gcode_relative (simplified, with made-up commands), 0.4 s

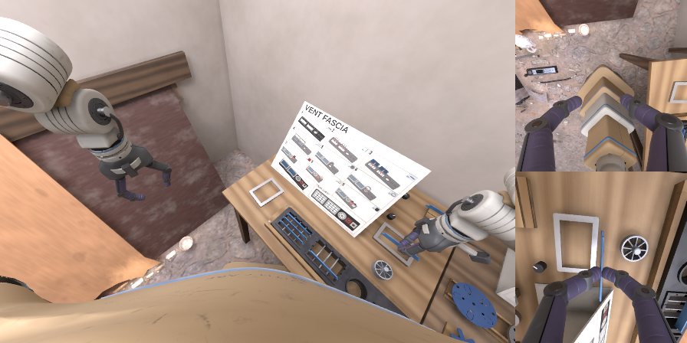R 239 -409 95, 0 0 -100, -74 67 0, 0, tips 0 -7 145, 0 7 146. L 294 297 230, 0 0 -100, 67 -74 0, 50, tips 0 34 146, 0 -33 147. Base. Camera 89 5 626, 58 5 -81, 8 -100 0

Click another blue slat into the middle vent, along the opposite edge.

T1 G91 G1 X-0.2 Y0.4 Z15.7
T2 G91 G1 X0.1 Y0.1 Z16.2 A0.0 B0.0 C0.0 S50.1
